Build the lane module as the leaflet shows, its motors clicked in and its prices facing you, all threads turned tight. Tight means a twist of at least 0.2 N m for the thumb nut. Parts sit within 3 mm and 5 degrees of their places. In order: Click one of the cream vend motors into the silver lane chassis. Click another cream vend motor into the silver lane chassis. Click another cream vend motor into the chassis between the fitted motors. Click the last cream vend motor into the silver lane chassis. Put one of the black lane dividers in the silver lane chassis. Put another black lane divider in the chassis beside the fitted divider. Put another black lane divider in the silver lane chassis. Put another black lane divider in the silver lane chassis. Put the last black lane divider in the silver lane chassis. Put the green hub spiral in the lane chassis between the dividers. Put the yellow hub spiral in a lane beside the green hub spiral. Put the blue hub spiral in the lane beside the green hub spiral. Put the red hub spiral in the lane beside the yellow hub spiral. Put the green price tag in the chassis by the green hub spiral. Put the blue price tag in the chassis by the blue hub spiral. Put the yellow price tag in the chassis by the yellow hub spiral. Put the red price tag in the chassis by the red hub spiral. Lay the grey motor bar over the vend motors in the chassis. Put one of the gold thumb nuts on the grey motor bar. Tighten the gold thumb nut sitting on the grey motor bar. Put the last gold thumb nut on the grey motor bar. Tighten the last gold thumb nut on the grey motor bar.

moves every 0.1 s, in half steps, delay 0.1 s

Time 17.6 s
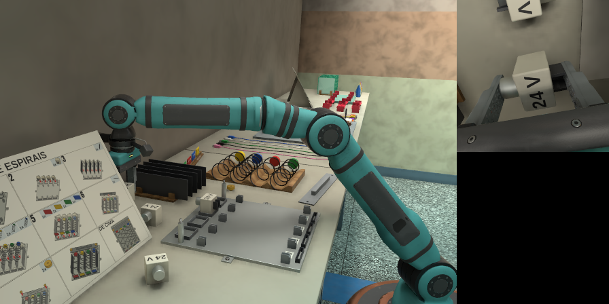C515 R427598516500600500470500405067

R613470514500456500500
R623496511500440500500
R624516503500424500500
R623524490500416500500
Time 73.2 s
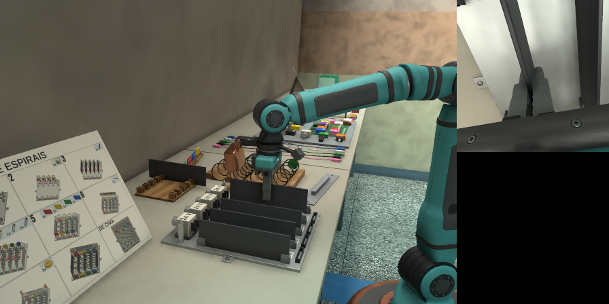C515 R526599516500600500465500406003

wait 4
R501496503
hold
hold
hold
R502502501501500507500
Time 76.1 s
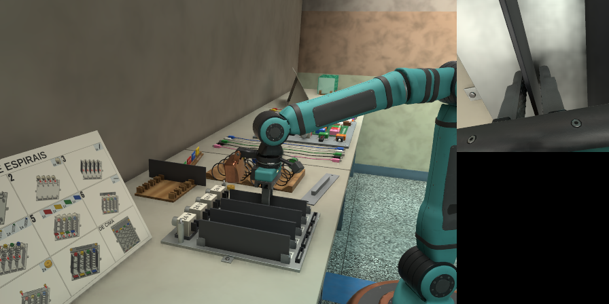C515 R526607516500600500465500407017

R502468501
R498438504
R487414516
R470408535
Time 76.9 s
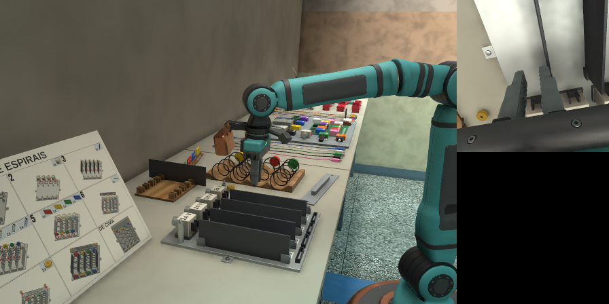C515 R516590527500600500464500407017

R413490596
R413492596
R414494595
R414494595
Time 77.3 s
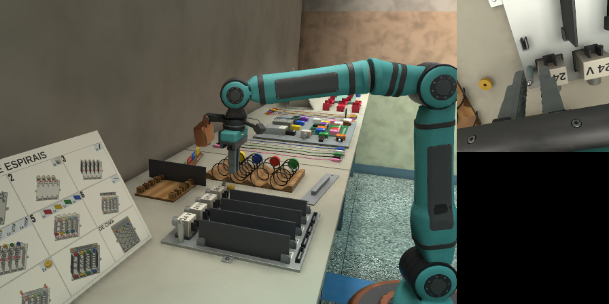C515 R503588541501600500464500407017

R414494595
R413496596502502501500
R413496596
R415500593
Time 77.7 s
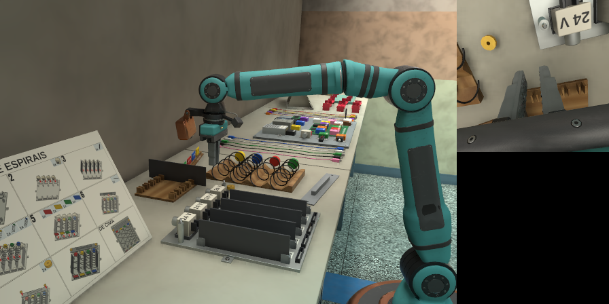C515 R486588560501600500463500407017

R429508579
R445516562
R469514535
R487506516
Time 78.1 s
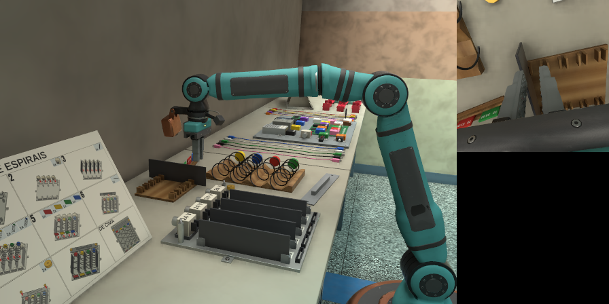C515 R473589573501600500463500407017

hold
hold
hold
hold
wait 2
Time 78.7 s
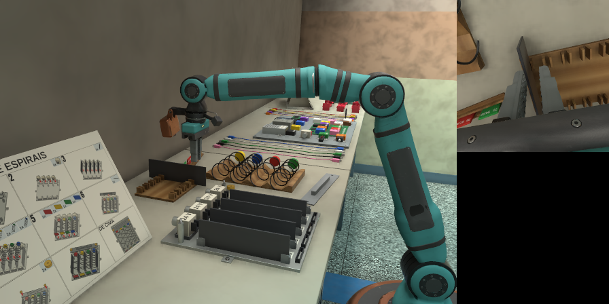C515 R472590575500600500463500407017

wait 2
R478504512
R452512528
R421530546
R412544551
R429558542
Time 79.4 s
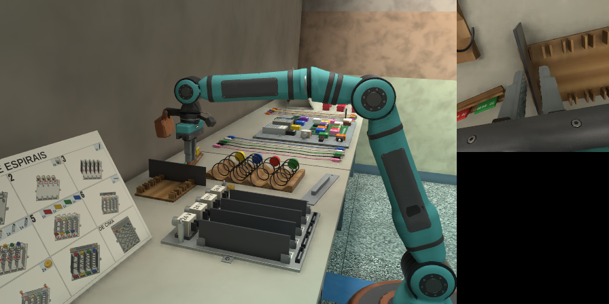C515 R466592579500600500463500407017

R454566529
R479560513499500502500
R493546506
R500528500
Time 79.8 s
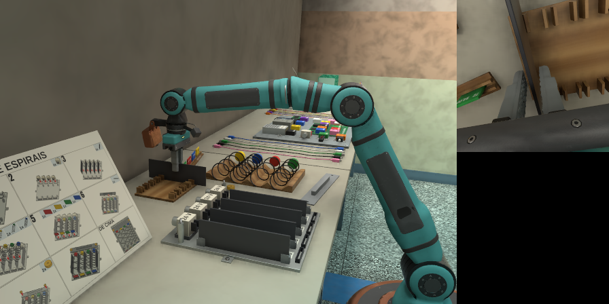C515 R455603585500600500463500407017

hold
hold
hold
hold
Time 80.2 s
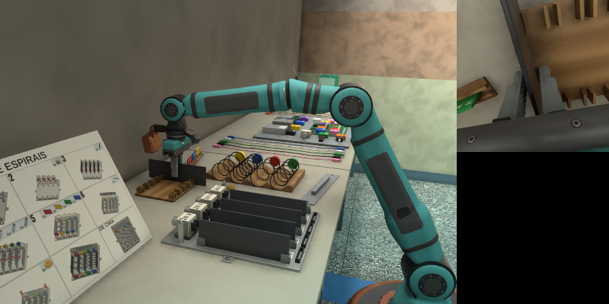C515 R455607585500600500463500407017

R503496499500500500483
hold
hold
hold
R503480499
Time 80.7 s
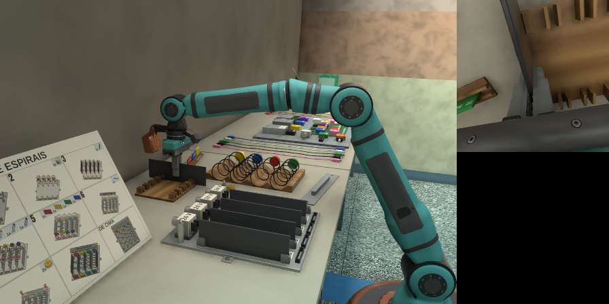C515 R455607585500600500463500407003

R503450499
R520424489
R550416468
R580426446
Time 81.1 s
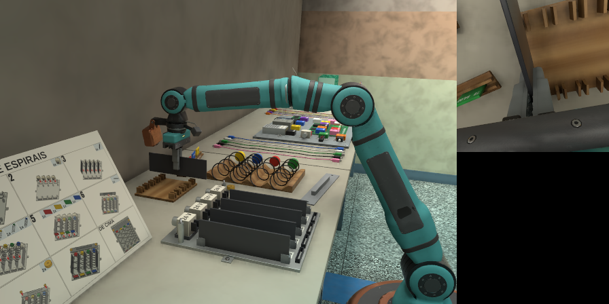C515 R457599584500600500463500407003

R601440431
R612458427
R615470424
R615474424
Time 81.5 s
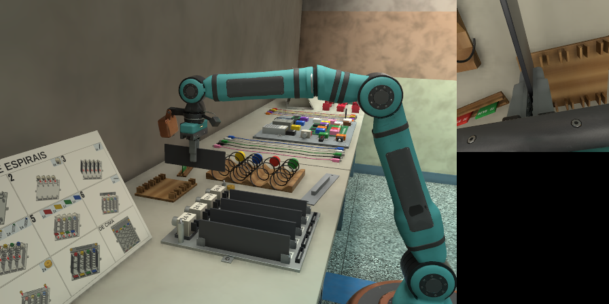C515 R473590573500600500463500407003

R615476424
R615476424
R615478424500498500500
R615480424
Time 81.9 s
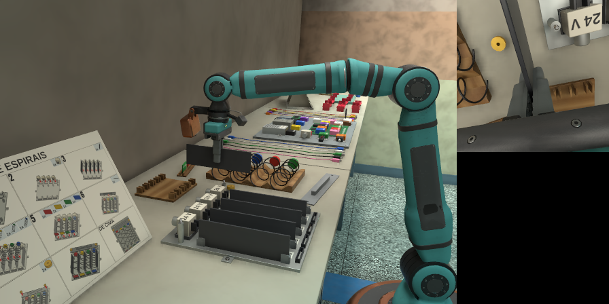C515 R493586559500600500463500407003

R615486424
R617492425
R617502425
R614518428
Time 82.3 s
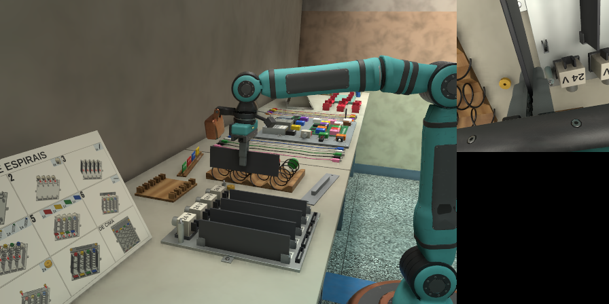C515 R513584546499600500464500407003

R606542431
R585560444
R558572463498498499500
R532562481
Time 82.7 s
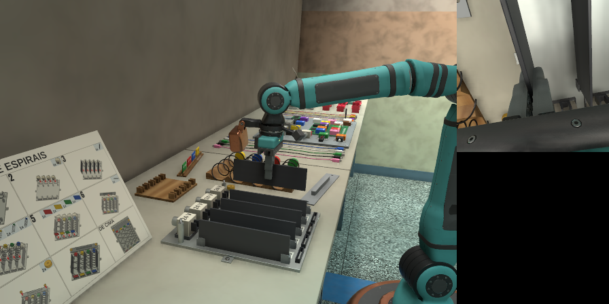C515 R530592534499600500464500407003

R513538495
hold
hold
hold
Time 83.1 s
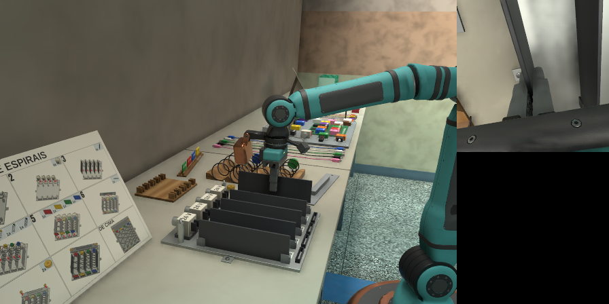C515 R532599533500600500464500407003

R500502500504500506500
R498510499504500510500
R501518498504500510500
R503522499
R507518499
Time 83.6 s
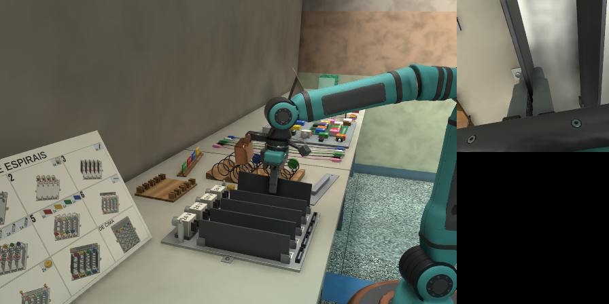C515 R532600533496600502464500407003

R508512497
R508508497498502499500
R505508498498502495500
R504514500497502492500
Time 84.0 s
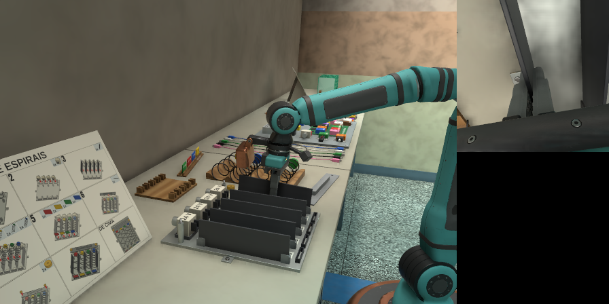C515 R532603533495600502465500406003

R503516499496500490500
R503518499
R503516499
R503510499
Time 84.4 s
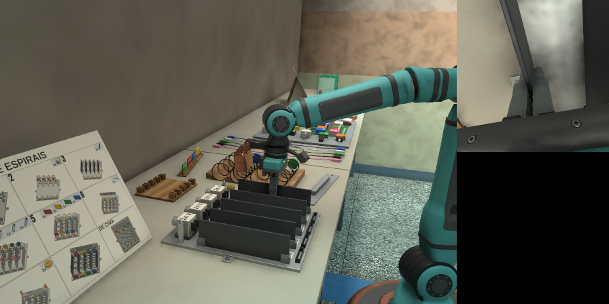C515 R532606533499600500464500407003

hold
hold
R503500499500500500514
hold
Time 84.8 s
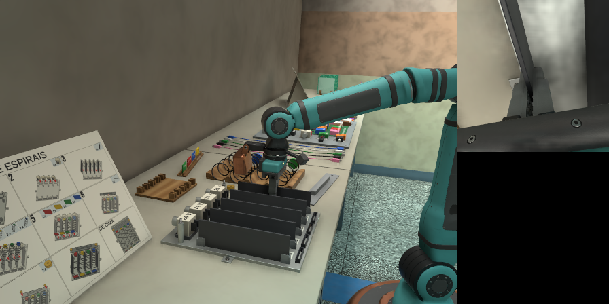C515 R532607533500600500464500407003

hold
hold
R502494501
R502466501
R503432503500502500500
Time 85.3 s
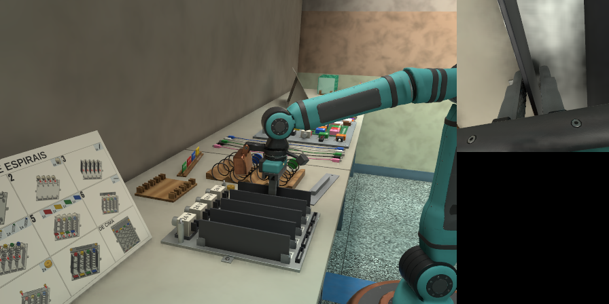C515 R532607532500600500464500407017

R507404520500514500500
R515398543500528500500
R527416578500542500500
R536440603500552500500
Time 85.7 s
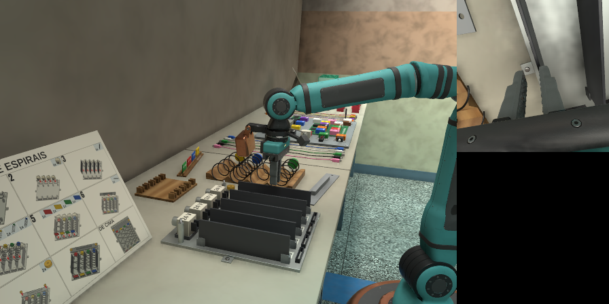C515 R533594535500600500458500409017

R543468623500560500500
R543484628500564500539
R544496630503568499500
R544502630503570499500
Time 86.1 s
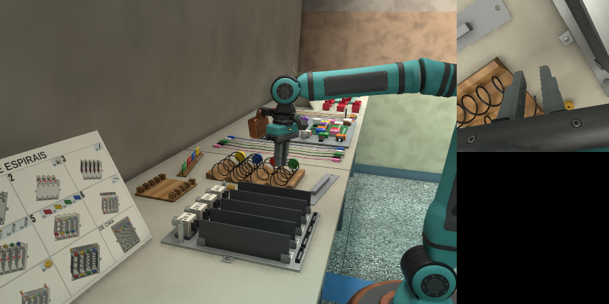C515 R540586557500600499427499432030

R545506633503574499500
R545508633502574501500
R545508633503574499500
R544508630503572499500
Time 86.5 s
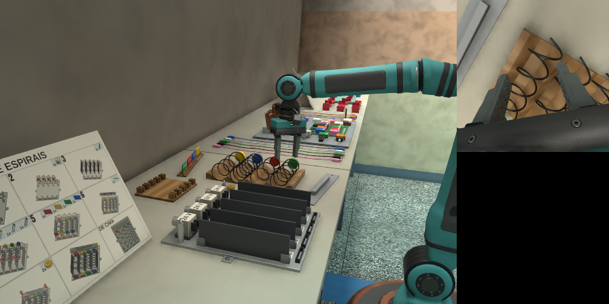C515 R548587580499600499405499469056

R543508632501570498500
R543508632501568498500
R543510632503564499500
R543512628503558499500
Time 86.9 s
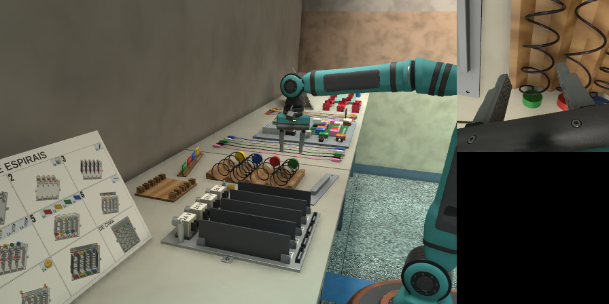C515 R556588602500600499401500511056

R537520610503548499500
R532524586503536499500
R520522551503522499500
R510512523
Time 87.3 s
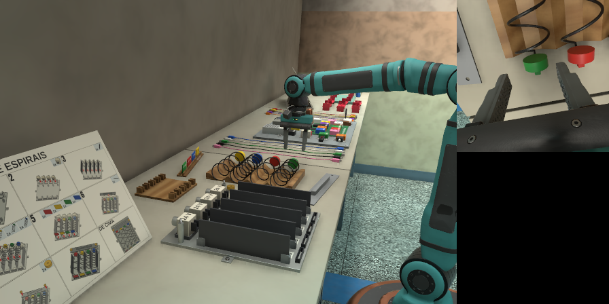C515 R562592620500600499407500538056

hold
hold
hold
R501522498
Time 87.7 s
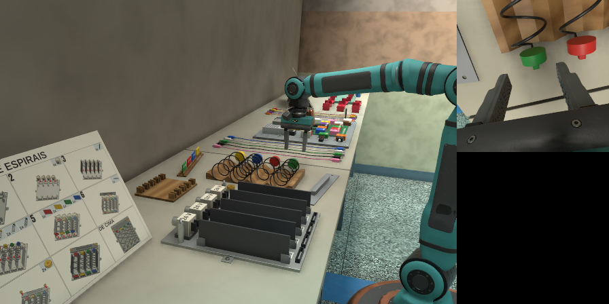C515 R563593622500600500408500540056

R498544499
R498564499500498500500
R500564500
R503554499
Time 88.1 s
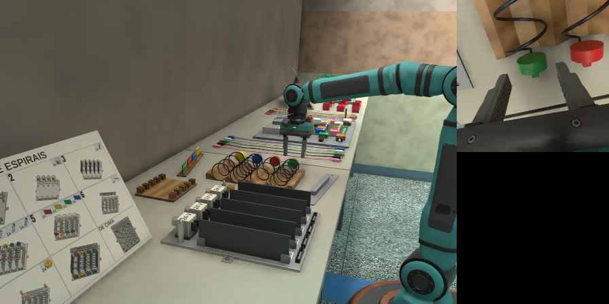C515 R562601622500600500408500540056

R503540499
R501524498
hold
hold
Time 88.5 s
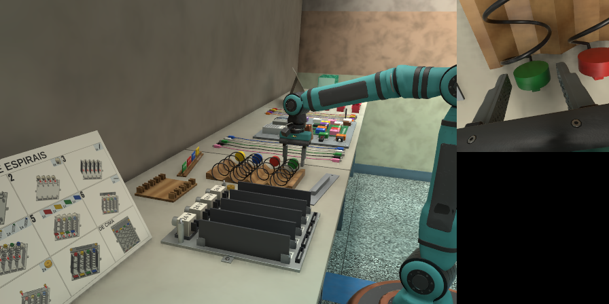C515 R562608622500600500408500539056

hold
R503496499500500500468
hold
hold
R501498498
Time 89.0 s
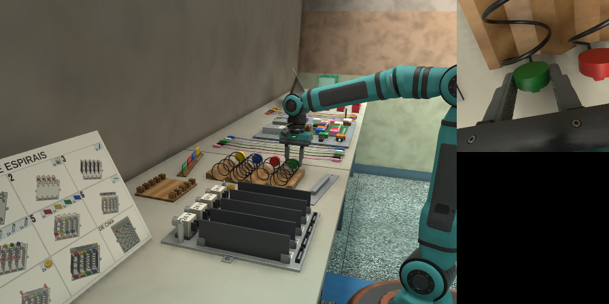C515 R562608622500600500408500539039

R501492498500500500490
R500466496500498500490
R497434492500494500490
R481412466500484500500
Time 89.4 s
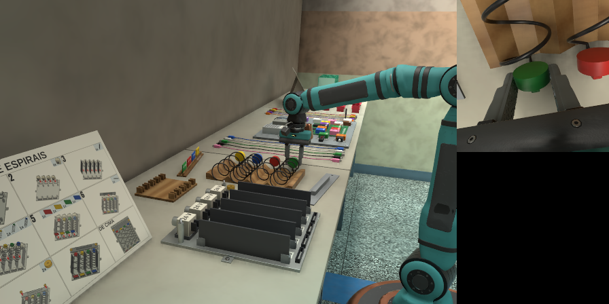C515 R562606622500600500408500539038

R462410439500472500500
R445428408499462502500
R435446394499458502500
R430466385499454502500
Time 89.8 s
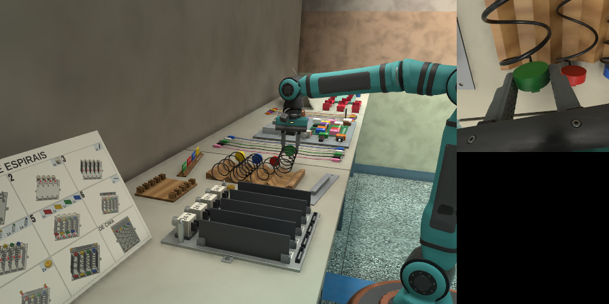C515 R555592612501600500403500523038

R427476382499450502500
R425484381497448501500
R426488379497446501500
R426492379498444499500
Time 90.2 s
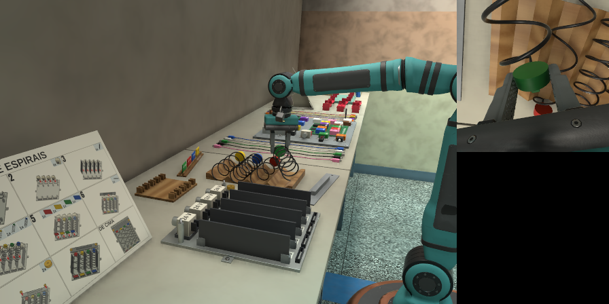C515 R542588592500600501400500493038

R426494379498442499500
R425492381497442501500
R424492380497442501500
R425492381497442501500
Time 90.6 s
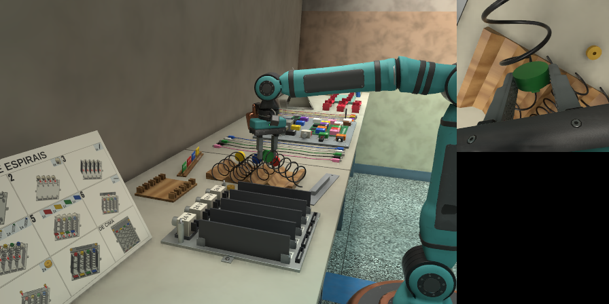C515 R529587572501600501408501460038

R426492379499444502500
R425494381497444501500
R425492381497446501500
R425494381497448501500
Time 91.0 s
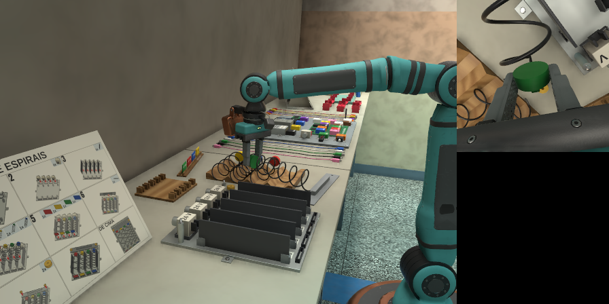C515 R516585552500600501427501432038

R425494381497450501500
R426494379500454500500
R426498384498458499500
R436506398498464499500
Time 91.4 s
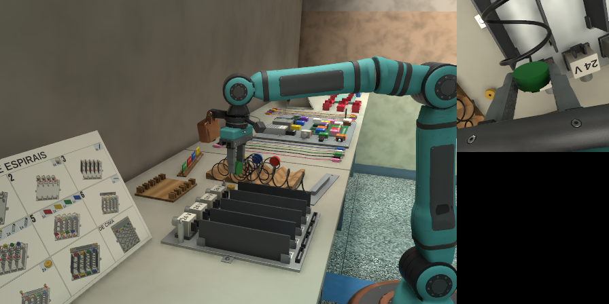C515 R502585532500600501450501413038

R449514419497472501500
R470514451
R488506478499492502500
hold
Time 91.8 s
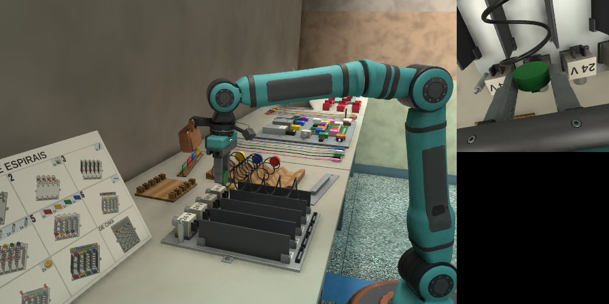C515 R493587519500600500464500407038

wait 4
R501498503
hold
R503498503
hold
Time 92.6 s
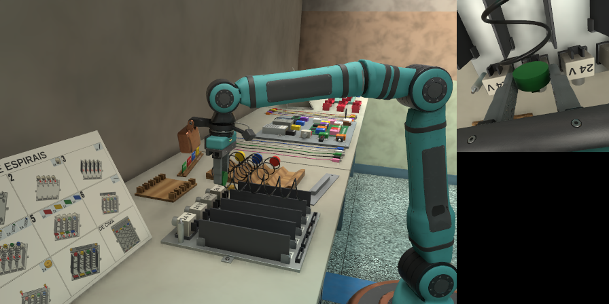C515 R493587519500600500465500406038

hold
R502496501
hold
R502504501
R499520502
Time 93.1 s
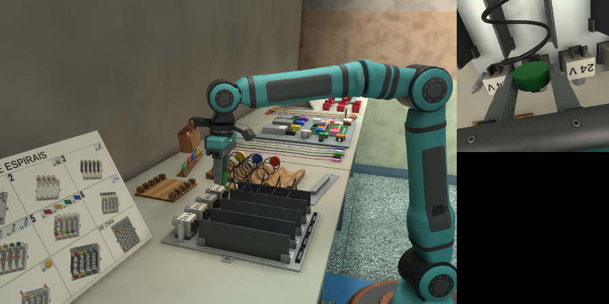C515 R493587519500600500465500406038

R499538502
R499554502
R502562501
R504564502
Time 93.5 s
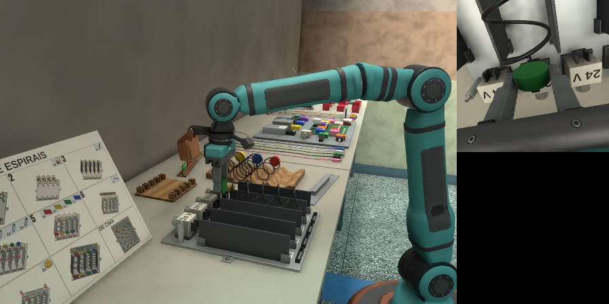C515 R493594519500600500465500406038

R504558502
R502544501
R502532501498500499500
R503524499
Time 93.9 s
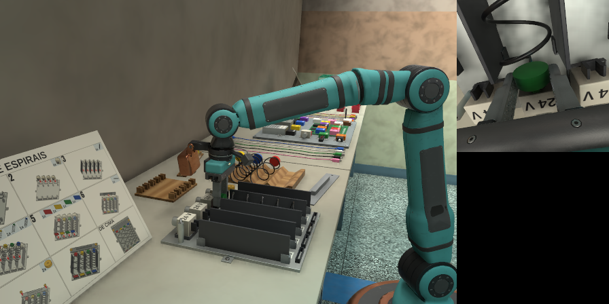C515 R493604519500600500465500406038

R502518501
R502510501
hold
hold
